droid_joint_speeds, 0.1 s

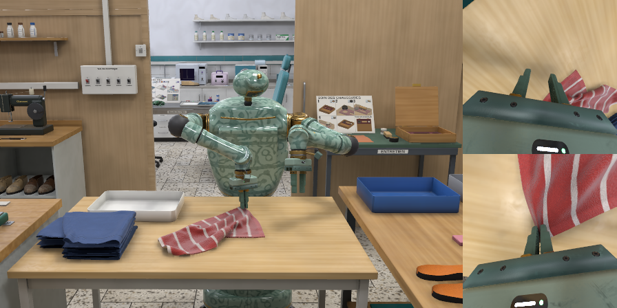R joints 114 13 -117 108 -112 73 48, 446 -19 833, 8 3 -100, 42 -91 0, 5. L joints 89 40 -68 103 110 -119 -37, 568 189 941, 27 -1 -96, 67 -72 19, 37. Torso joints 239. Base. Camera 2316 -27 1490, -97 -2 -23, -2 100 -1

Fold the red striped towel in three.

[0.02, -0.05, 0.04, 0.36, -0.10, 0.08, 0.35, 0.94, -0.04, -0.07, 0.04, -0.10, 0.02, -0.01, -0.38, 0.66, 0.000, 0.000, 0.000, 0.00]
